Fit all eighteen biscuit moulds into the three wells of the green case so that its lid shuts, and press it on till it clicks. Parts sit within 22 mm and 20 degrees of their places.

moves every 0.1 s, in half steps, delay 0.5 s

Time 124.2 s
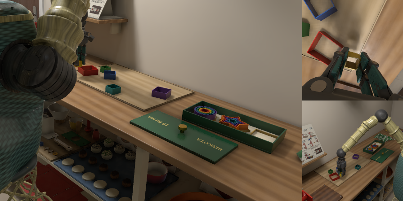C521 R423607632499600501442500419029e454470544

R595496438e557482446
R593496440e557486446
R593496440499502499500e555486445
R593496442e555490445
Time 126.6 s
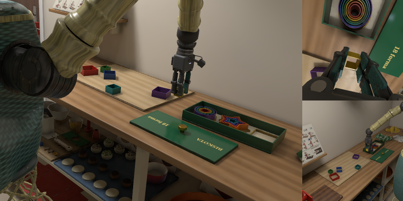C521 R542605555499600500441500419029e520468467

R595502441e523528456
R596502439e523530458
R596504439e514518477
R595504441e500496511
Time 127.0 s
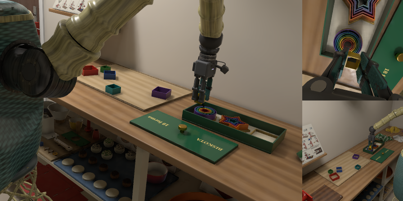C521 R565605541499600500441500419029e529475451

R593502442500502497500e491486536
R592502444e498494534
R585502445e505502530
R575504450e513512515
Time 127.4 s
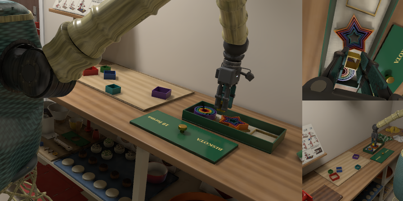C521 R582606530499600500441500419029e533481443

R558508465
R536512476
R515508490
R501500499
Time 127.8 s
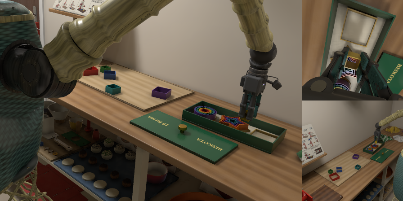C521 R603607517499600501440500420029e533481447

hold
hold
hold
hold
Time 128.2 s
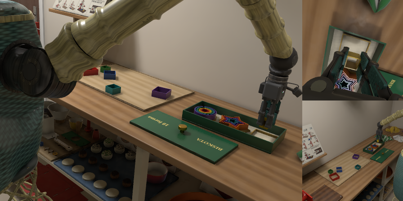C521 R616610508500600501440500420029e536484448

R496498502
hold
R500502500
hold
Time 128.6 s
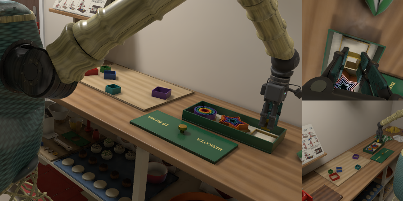C521 R616610508500600500440500420029e536483448

R500500500
hold
R496500502
R497512500
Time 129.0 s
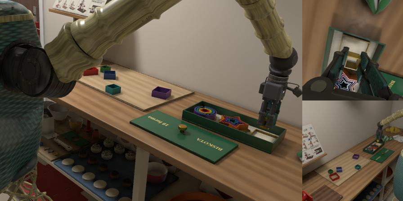C521 R615609509501600500440501420029e536484448

R500522500
R501526499
R501530499e514518500
R501532499
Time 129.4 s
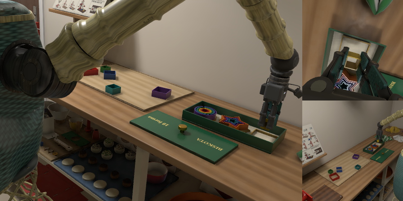C521 R616610508500600501440500420029e536484448

R500530500
R496522502
R496516502
R496506502
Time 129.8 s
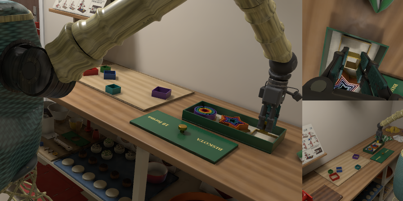C521 R616614508500600500440500420029e538486449

R496504502500500500512
hold
hold
hold
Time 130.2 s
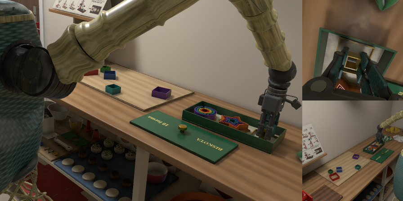C521 R617621508500600500440500420029e540489450

hold
hold
hold
R497496500
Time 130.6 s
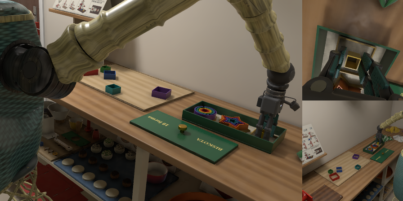C521 R616622508500600500440500420042e541490451

hold
hold
hold
R501500499
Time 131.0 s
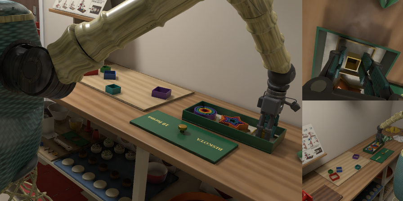C521 R616622508500600500440500420042e541490451

R501500499
hold
hold
R497462500
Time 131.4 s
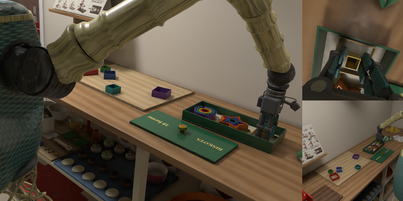C521 R616622508500600500440500420042e541490451

R494432503e476470485
R482434516501500501500e477470489
R464460529503500503511e483478500
R446480551502500504500e485480513
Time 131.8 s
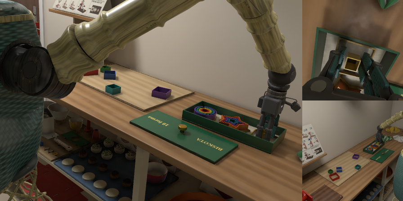C521 R617622508500600500440500420042e541490450

R431488567502500504500e486482523
R421490574503500506500e484480529
R420492576504500504500e484482532
R421492574504500504500e484482532
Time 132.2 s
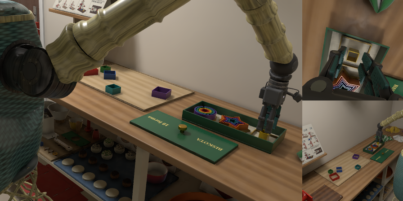C521 R614611510499600502440501420042e536483449

R420494576504500507500e484482532
R420494576504500507500e485484533
R419492577504500507500e485486533
R420492576504500504500e485488536
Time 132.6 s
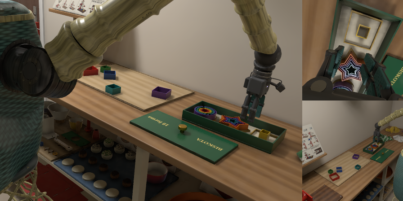C521 R599609524496600503440500420053e532479455

R420494576504500504500e485490536
R420494576506500506500
R420496576504500507500
R420494576504500507500e487494543
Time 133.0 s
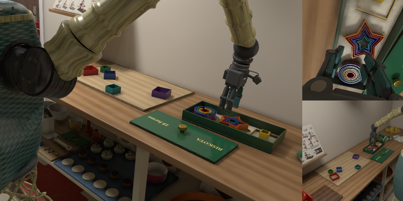C521 R585608538493600505440500420053e529476461

R419494577506500506500e488496541
R420496576506500506500e486496544
R420496576506500506500e486498547
R421498577504500504500e486500547
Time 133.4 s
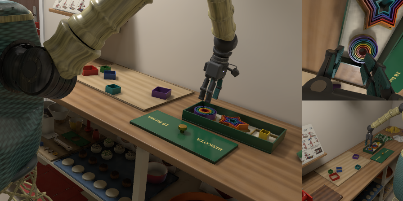C521 R567607554490599508440500420053e526473470

R420496578504500504500
R420496576504500507500
R420496576504500507500
R421498577506500506500e484506549
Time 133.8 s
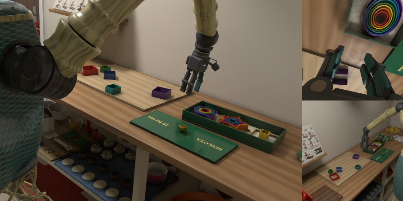C521 R550606571486598511440500420053e522471481

R420498578506500506500e484508549
R421496577506500506500e483508550
R421496574506500506500e479508551
R420498576506500506500e477510553
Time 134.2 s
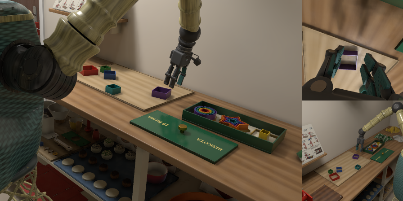C521 R533606587483598513440500420053e517470492

R420498578506500506500e475512556
R420498578504500504500e475514556
R423498576504500504500e475516556
R421500574504500507500
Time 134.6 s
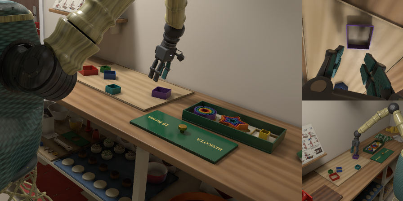C521 R516605603479597516440500420053e512471504

R421500577506500506500
R420502578506500506500
R421500577506500506500
R420502576506500506500e470526555
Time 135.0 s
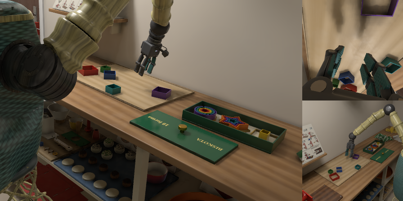C521 R499605620476595518440500420053e506473516

R421502577506500506500e470528555
R421504577506502506500e466530556
R421504577504502504500e462530555
R423504573504500504500
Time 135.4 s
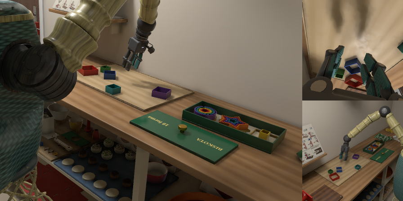C521 R482605636473594521440500420053e498477529

R431506567506500506500
R446510554506500506500
R464514538
R482508519
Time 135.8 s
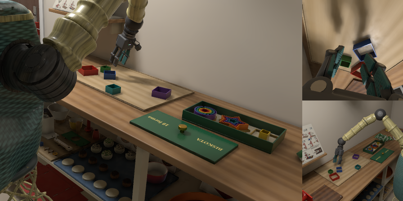C521 R465606652469592523440500420053e491483541

hold
hold
R501498499501500501500
hold
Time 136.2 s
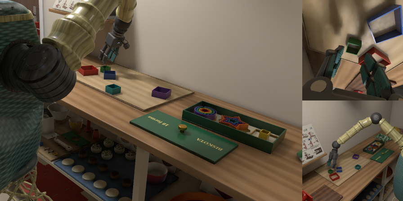C521 R450608666466591525440500420053e483489552

R500506500
R500532500
R500560500
R501556501
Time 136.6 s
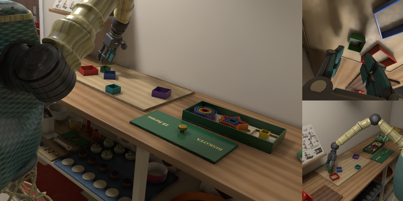C521 R447609668466590526440500420053e482491554

R500534500
R499510499
hold
hold
